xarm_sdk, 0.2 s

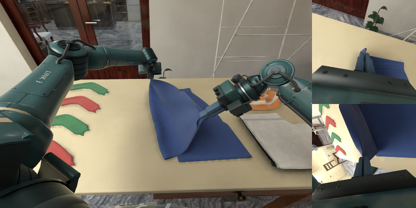R 463 56 331, -25 61 -75, 38 -65 -65, 3. L 702 400 267, 56 29 -77, 51 -86 5, 5. Base. Head 29 40. Camera 104 41 651, 67 37 -64, 48 -88 0
right.set_servo_cartesian([463.2, 55.8, 331.3, -139.0, -4.2, 26.7])
right.set_gripper_position(20)
left.set_servo_cartesian([702.3, 400.2, 266.9, 176.2, -39.1, 33.3])
left.set_gripper_position(35)
base.move(0.0, 0.0, 0.0)
head.move(28.7, 40.1)

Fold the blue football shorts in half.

right.set_servo_cartesian([455.6, 67.6, 331.3, -138.9, -4.2, 26.7])
right.set_gripper_position(0)
left.set_servo_cartesian([696.1, 411.6, 266.9, 176.2, -39.1, 33.3])
left.set_gripper_position(14)
base.move(7.1, -11.0, 0.2)
